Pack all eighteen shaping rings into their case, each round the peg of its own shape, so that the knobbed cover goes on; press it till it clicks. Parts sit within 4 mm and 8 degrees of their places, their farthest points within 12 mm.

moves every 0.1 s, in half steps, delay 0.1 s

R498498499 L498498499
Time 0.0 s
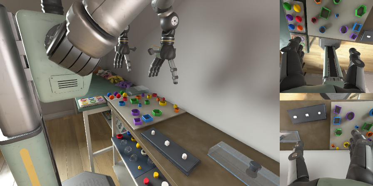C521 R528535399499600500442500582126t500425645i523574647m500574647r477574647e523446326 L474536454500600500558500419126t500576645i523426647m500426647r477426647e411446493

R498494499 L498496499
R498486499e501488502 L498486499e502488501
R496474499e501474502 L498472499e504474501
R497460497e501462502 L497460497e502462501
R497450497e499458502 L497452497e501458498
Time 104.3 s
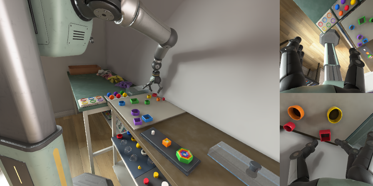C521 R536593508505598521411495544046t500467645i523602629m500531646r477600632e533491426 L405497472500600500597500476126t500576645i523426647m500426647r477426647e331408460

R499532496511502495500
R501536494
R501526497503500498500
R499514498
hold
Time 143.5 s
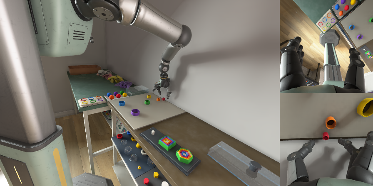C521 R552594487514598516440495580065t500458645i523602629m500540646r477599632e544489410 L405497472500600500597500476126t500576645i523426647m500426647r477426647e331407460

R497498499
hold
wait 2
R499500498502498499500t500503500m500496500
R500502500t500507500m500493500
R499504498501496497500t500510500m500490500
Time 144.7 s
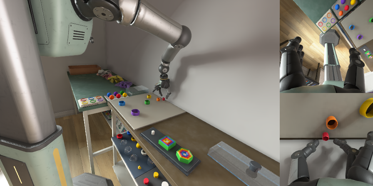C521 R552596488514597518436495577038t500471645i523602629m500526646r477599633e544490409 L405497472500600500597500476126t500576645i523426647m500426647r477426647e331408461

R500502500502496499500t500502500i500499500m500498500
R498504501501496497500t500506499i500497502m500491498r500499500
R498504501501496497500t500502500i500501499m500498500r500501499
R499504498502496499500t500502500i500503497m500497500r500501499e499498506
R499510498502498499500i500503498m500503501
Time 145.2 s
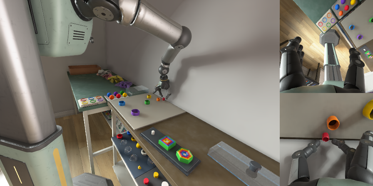C521 R553597488516597520433495574030t500474644i523598633m500521646r477601631e544491409 L405497472500600500597500476126t500576645i523426647m500426647r477426647e331408461

R499518498i500504496
R496522498
R499520498m500501500
hold
R497512499t500499501
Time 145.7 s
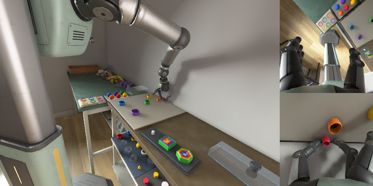C521 R553601488516596521433495574031t500475644i523602629m500524647r477602629e544492410 L404497471500600500597500476126t500576645i523426647m500426647r477426647e331408460

hold
hold
Rt500498502
hold
hold
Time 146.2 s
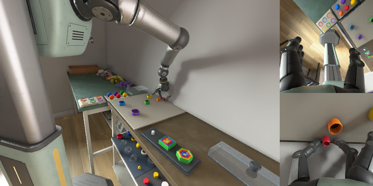C521 R553601488517596520433496574032t500475644i523603629m500524647r477602629e543492411 L404497471500600500597500476126t500576645i523426647m500426647r477426647e331408461

R499506498
R498500497
R498498497
hold
hold
Rt500502500m500498500
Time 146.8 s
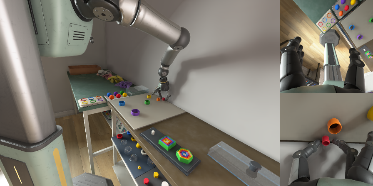C521 R553601488516597520433496574032t500474645i523603629m500524647r477602629e544492410 L405497472500600500597500476126t500576645i523426647m500426647r477426647e331408460

Rt500506500m500495500
hold
Rt500506499m500495500
Rt500507499m500495500
Rt500507499m500495500
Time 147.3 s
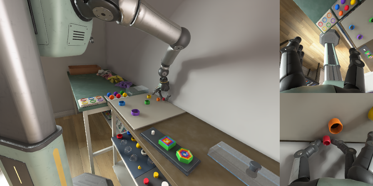C521 R553601488516596521433495574024t500477646i523603629m500519647r477602629e544492410 L405497472500600500597500476126t500576645i523426647m500426647r477426647e331408460

Rt500504499i500499501m500497499
Rt500506498i500497503m500492497r500496503
Rt500509497i500494505m500488495r500494505
Ri500494505m500488496r500494505
R497496499i500494505r500494505
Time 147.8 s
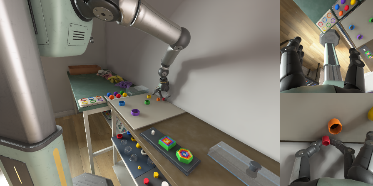C521 R553601488516596521433495574015t500482645i523601630m500515646r477600631e544492410 L405497472500600500597500476126t500576645i523426647m500426647r477426647e331408460

R499480498t500508497i500494505r500494505
R498460497i500493505r500493505
R492450477i500493504r500493504
R483454452i500493504m500489496r500493504
R476464423502502499500i500493504r500493504
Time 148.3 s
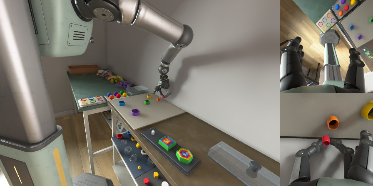C521 R552595487516596521433495574013t500483644i523590639m500514646r477590639e546488406 L405497472500600500597500476126t500576645i523426647m500426647r477426647e331408460

R471476404i500493504r500493504
R466488393i500493504r500493503e525478424
R465492391500500500500e521476422
R465496394i500496502r500496502e516478425
R466500393499502498500
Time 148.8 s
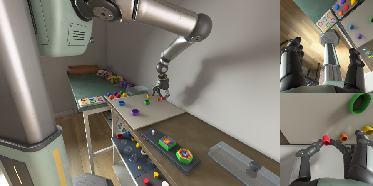C521 R545589464517596522433495574013t500483644i523581644m500514646r477580644e554482385 L405497471500600500597500476126t500576645i523426647m500426647r477426647e331408460

R465500394
R466498393502502499500
R466498393
R466500393
R466500393
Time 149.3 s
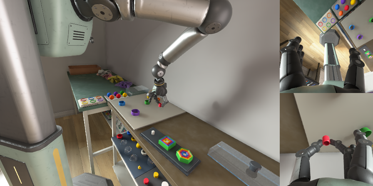C521 R535589432518596522435495576013t500483644i523579645m500514646r477578645e556476364 L405497472500600500597500476126t500576645i523426647m500426647r477426647e331408461

R466498393500502500500
R466498393502502499500
R465500391
R465500391
R466500396e484472458
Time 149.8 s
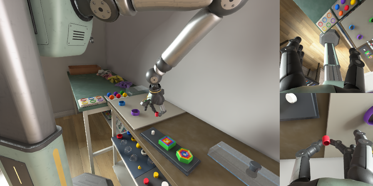C521 R526589403519596522436495576013t500483644i523579645m500514646r477578645e553465347 L405497472500600500597500476126t500576645i523426647m500426647r477426647e331408461

R469498408502502499500
R475498425
R483502449
R491506475502502499500
R495506489
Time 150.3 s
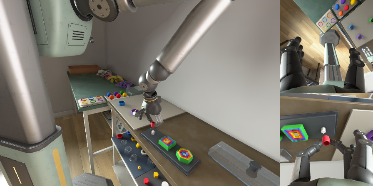C521 R520589382519595523436495577013t500483644i523579645m500514646r477578645e551460341 L405497471500600500597500476126t500576645i523426647m500426647r477426647e331408461

R497502495e504506514
R495500496
hold
hold
hold
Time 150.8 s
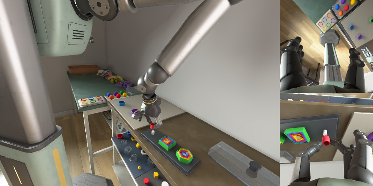C521 R519590380520595523437494577013t500483644i523579645m500514646r477578645e552462343 L405497472500600500597500476126t500576645i523426647m500426647r477426647e331407461

hold
hold
hold
R497500499
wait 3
R502508503496498505500
R509514506494500509500
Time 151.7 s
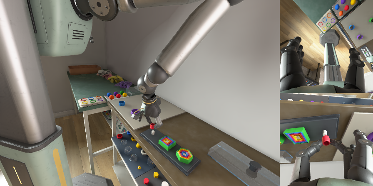C521 R519590380520595523437494577013t500483644i523579645m500514646r477578645e552462343 L405497472500600500597500476126t500576645i523426647m500426647r477426647e331407461

R509512503494502506500
R503508498
R499510498
R496514498
R496518498
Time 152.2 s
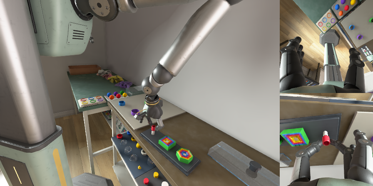C521 R520594381516597520437494578013t500483644i523579645m500514646r477578645e552462344 L405497472500600500597500476126t500576645i523426647m500426647r477426647e331407461

R497520499
R497520499
R497518499
R496512498
hold
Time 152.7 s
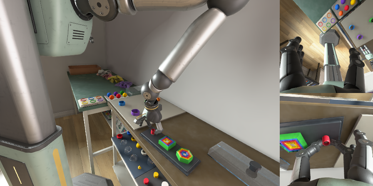C521 R520600381516597520437495578013t500483644i523579645m500514646r477578645e553468347 L405497472500600500597500476126t500576645i523426647m500426647r477426647e331407461

hold
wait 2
R497502499t500503499m500494498
R497500499t500499500m500499500
Rm500501500
Rt500499500
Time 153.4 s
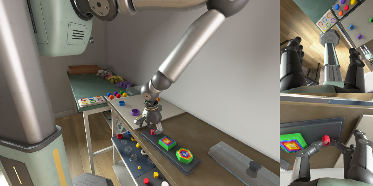C521 R520600381516597519437495578014t500483644i523579645m500514646r477578645e553468347 L405497472500600500597500476126t500576645i523426647m500426647r477426647e331407461

Rt500499500m500501500
R499498498t500498500m500501500
R497484499t500494501i500502499m500505500r500502499
R497468502t500489501i500512493m500509500r500513493
R501458521499502503500t500489501i500514492m500510500r500516491
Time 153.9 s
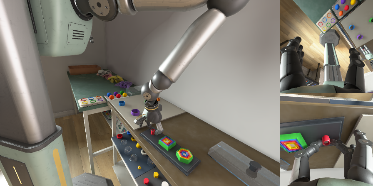C521 R520599381516597519437495578018t500481644i523579645m500517646r477578645e553467347 L405497472500600500597500476126t500576645i523426647m500426647r477426647e331407461

R507458543498506504500t500493500i500514492m500508500r500515491
R514466572496506505500t500497500i500512491r500513491
R518478593496506505500t500499500i500510492r500510492
R522486603495508503500i500505496r500507494
R522492603495508503500
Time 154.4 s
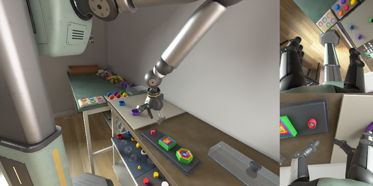C521 R522590393513598518440494580038t500471645i523597634m500527646r477597634e553463345 L404497471500600500597500476126t500576645i523426647m500426647r477426647e331407461

R519494602496508505500i500504496r500504496
R517496599496508505500i500503497
R515498600495508503500
R515498600495508503500r500503498
R516498602496506505500
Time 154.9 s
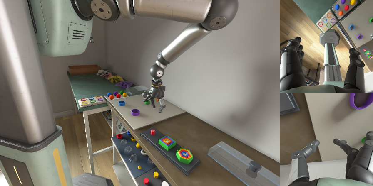C521 R529589423510599512447495585038t500471645i523602630m500527646r477600632e556475363 L405497472500600500597500476126t500576645i523426647m500426647r477426647e331407461

R518498601496506505500
R518498601496508505500e492524584
R518498601498508504500e487520587
R516496602498506504500
R514498598498506504500
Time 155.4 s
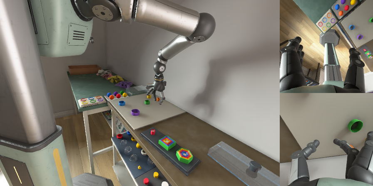C521 R534589452506600508453495588038t500471645i523602629m500527646r477602629e554483385 L405497472500600500597500476126t500576645i523426647m500426647r477426647e331408461

R517500599498506504500
R518504598497508507500
R514506584499508506500
R511508569498506504500
R507512543498506504500
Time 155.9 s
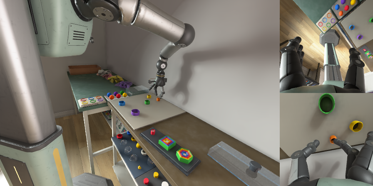C521 R539590478500600505459495591038t500471645i523602629m500527646r477602629e546489408 L405497472500600500597500476126t500576645i523426647m500426647r477426647e331408460

R503514522498508504500
R502510506
hold
R499500498
hold
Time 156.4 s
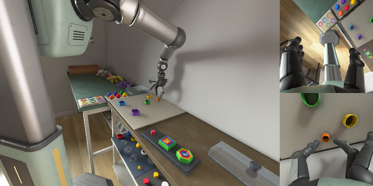C521 R541593485498600503463496593038t500471645i523602629m500527646r477602629e541491416 L405497472500600500597500476126t500576645i523426647m500426647r477426647e331408460

hold
hold
R499514498
R501530497
R499534496
R501526497
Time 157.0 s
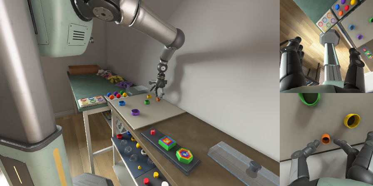C521 R541597485498600503463496593038t500471645i523602629m500527646r477602629e539493417 L405497472500600500597500476126t500576645i523426647m500426647r477426647e331408460

R499514498
R496504498
hold
hold
hold
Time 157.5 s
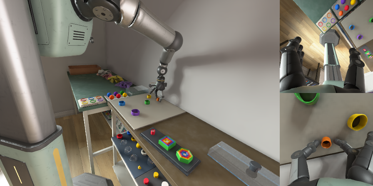C521 R541601485498600503463496593038t500471645i523602629m500527646r477602629e538495417 L405497472500600500597500476126t500576645i523426647m500426647r477426647e331408460

Rt500503500m500497500
Rt500506500m500494500
Rt500504500m500490500
Rt500504500m500496500
Rt500504500m500496500
Rt500504500m500498500
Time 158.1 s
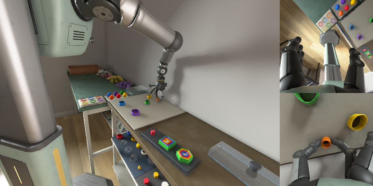C521 R541601485498600503463496593026t500476645i523602629m500520646r477602629e538495417 L405497472500600500597500476126t500576645i523426647m500426647r477426647e331408460

Rt500504500
Rt500502500i500499501m500495499r500499501
Rt500504499i500495504m500490497r500495504
Rt500507497i500494505m500486495r500494505
R499488498i500494505m500488495r500494505
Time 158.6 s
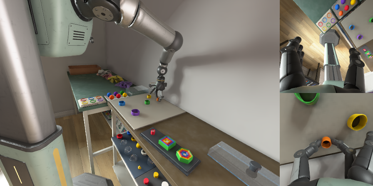C521 R541601485498600503463496593023t500478645i523600631m500519646r477600631e538495417 L405497472500600500597500476126t500576645i523426647m500426647r477426647e331408460

R499470498t500509497i500494505m500487495r500494505e506482501
R497456488502498499500i500493505m500487496r500494505e518474488
R493452467500496500500i500493505r500493505
R487458439500494500500i500493504r500493504
R481470417500492500500i500493504r500496503
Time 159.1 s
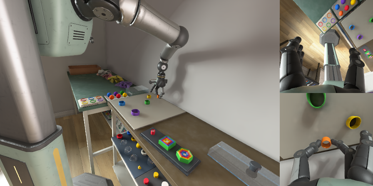C521 R540592481498600504461496592022t500479644i523590639m500518646r477591639e543490413 L405497472500600500597500476126t500576645i523426647m500426647r477426647e331408461

R481480400500492500500i500493504r500495503
R478488397500494500500i500493504r500495503
R477494395498494501500i500494503r500498501
R478496397498492501500r500498501
R478498397500492500500
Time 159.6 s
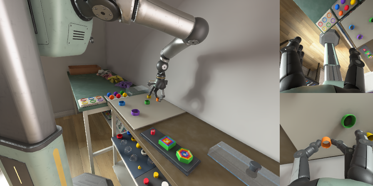C521 R535589454498600504455496589022t500479644i523580644m500518646r477585642e553485390 L405497472500600500597500476126t500576645i523426647m500426647r477426647e331408461

R477500395500492500500i500498501r500498501
R477498398500494500500
R477498395498494501500
R477500395498492501500r500498501
R478500397500492500500
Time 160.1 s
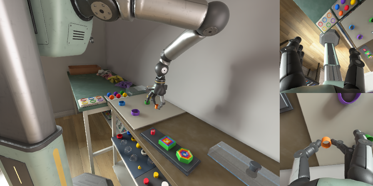C521 R529589428498600503450496586022t500479644i523578645m500518646r477583643e556478368 L405497472500600500597500476126t500576645i523426647m500426647r477426647e331408461

R478498397500492500500
R477498395500492500500
R478498397500492500500
R479500394498494501500e486456438
R479500402498494501500
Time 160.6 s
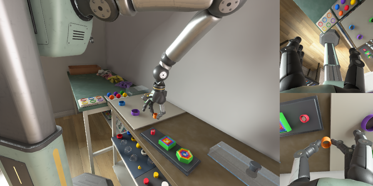C521 R523589397498600503443496582022t500479644i523578645m500518646r477582644e554466351 L405497472500600500597500476126t500576645i523426647m500426647r477426647e331408461

R481500419500492500500
R486502438500492500500
R493506464500494500500
R494508480500494500500
R495506492
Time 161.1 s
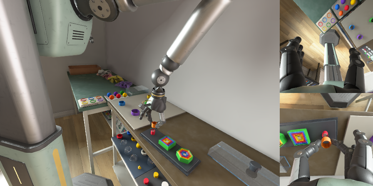C521 R520590381497600503438496579022t500479644i523578645m500518646r477582644e551458341 L405497472500600500597500476126t500576645i523426647m500426647r477426647e331408461

R497502495
hold
hold
hold
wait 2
R496506498501500502500
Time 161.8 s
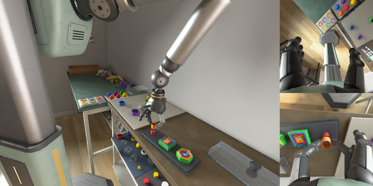C521 R520591380497600503438496578022t500479644i523578645m500518646r477582644e551459341 L405497472500600500597500476126t500576645i523426647m500426647r477426647e331408461

R492514495
R492514495
R496510498
R499510498
R497514499
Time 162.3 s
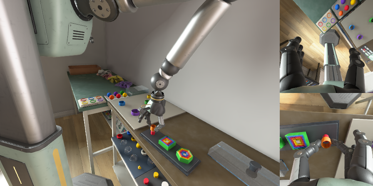C521 R519594380497600503438495578022t500479644i523578645m500518646r477582644e552460343 L405497472500600500597500476126t500576645i523426647m500426647r477426647e331408461

R497518499
R499520498
R499520498
R499518498
R499512498
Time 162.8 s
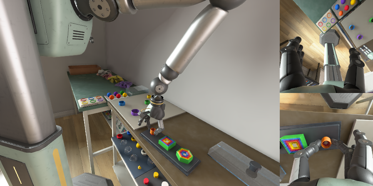C521 R519599380497600503438495578022t500479644i523578645m500518646r477582644e553464346 L405497472500600500597500476126t500576645i523426647m500426647r477426647e331408461

R497504499
hold
hold
hold
R497502499t500504499m500493498
Rt500499500m500499500
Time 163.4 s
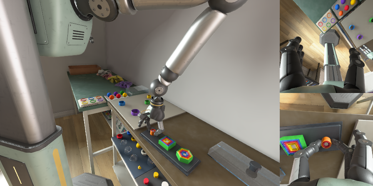C521 R519600380497600503437496578022t500479644i523578645m500519647r477582644e553465347 L405497472500600500597500476126t500576645i523426647m500426647r477426647e331408461

Rm500501500
Rt500499500
R499500498t500499500m500501500
R499498498t500498500
R499484498t500494501i500502499m500505500r500501499
R498466504t500488501i500513493m500510500r500511493
R498456523i500514492m500510500r500516490
R501458545t500494500i500514492
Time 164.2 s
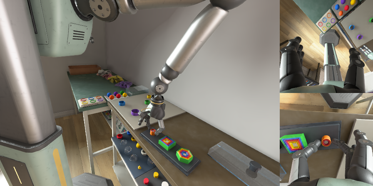C521 R519597380497600503438496578034t500473645i523581644m500525647r477584642e553463345 L405497472500600500597500476126t500576645i523426647m500426647r477426647e331408461

R504468572500502500500i500513491m500503500r500511492
R503478593i500510492r500506495
R504486602r500504496
R504492605i500504496r500503497
R502496606500502500500i500503498
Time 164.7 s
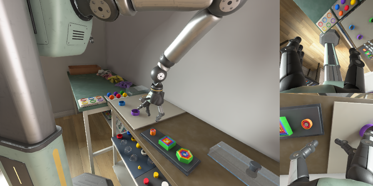C521 R520589400496600503438495578046t500468645i523598633m500531647r477600631e554468351 L405497472500600500597500476126t500576645i523426647m500426647r477426647e331408461

R501498604r500504496
R501498604i500504496
R501498604e499534587
R501498604499502498500e494532590
R502498602e489530586
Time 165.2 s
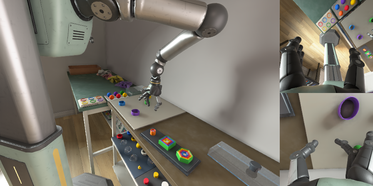C521 R522589426496600503439495579046t500467645i523601630m500531647r477599632e556480372 L405497472500600500597500476126t500576645i523426647m500426647r477426647e331408461

R499500601
R500498603
R498496604
R499496601502502499500
R497498602
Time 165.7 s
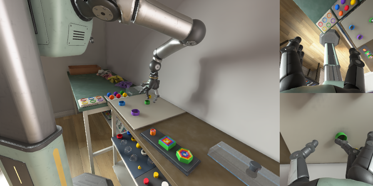C521 R523589458497600502439496579046t500467645i523603629m500531647r477599632e551487395 L405497472500600500597500476126t500576645i523426647m500426647r477426647e331408460

R497500602
R497500605e450506595
R498502599
R497504588500502500500
R497510569
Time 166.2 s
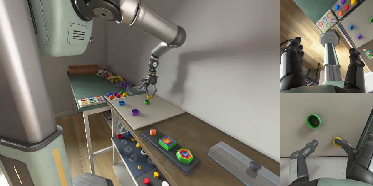C521 R523590486497600503440496580046t500467645i523603629m500531647r477599632e539490419 L405497472500600500597500476126t500576645i523426647m500426647r477426647e331407461

R498512544
R498514523
R500510507
R500504500
hold
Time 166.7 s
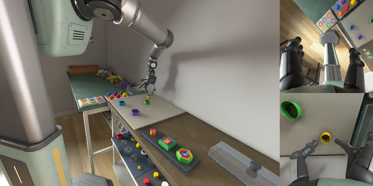C521 R523593498497600502441496580046t500467645i523603629m500531647r477599632e530492429 L404497472500600500597500476126t500576645i523426647m500426647r477426647e331407460

hold
hold
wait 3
R499496496
hold
hold
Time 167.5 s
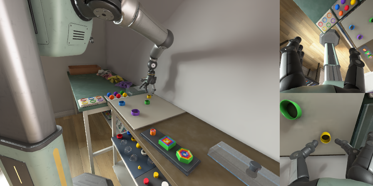C521 R523593498497600502441496580046t500467645i523603629m500531647r477599632e530492429 L405497472500600500597500476126t500576645i523426647m500426647r477426647e331407460

hold
R499514498501500497500
R501530497499500496500
R499534496
R499528496
